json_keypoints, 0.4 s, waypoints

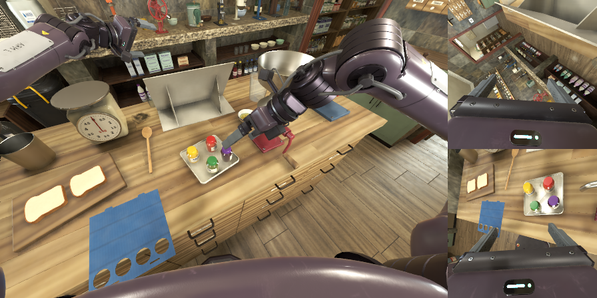R 423 -93 265, 18 56 -81, 55 -74 -39, 110. L 861 198 380, 77 -53 -34, 11 65 -75, 110. Base. Camera 134 -10 584, 63 -8 -77, -12 -99 0
{"right": {"points": [402.3, -160.3, 362.5, 387.9, -45.3, 290.4, 459.0, -141.7, 239.8]}, "left": {"points": [768.5, 262.0, 421.7, 868.6, 240.3, 331.5, 853.9, 155.8, 429.2]}, "base": [0.0, 0.0, 0.000]}

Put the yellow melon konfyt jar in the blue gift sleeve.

{"right": {"points": [375.7, -90.9, 372.4, 354.6, -9.8, 264.7, 455.1, -92.2, 261.5]}, "left": {"points": [768.2, 262.5, 422.0, 868.3, 240.8, 331.8, 853.5, 156.3, 429.5]}}
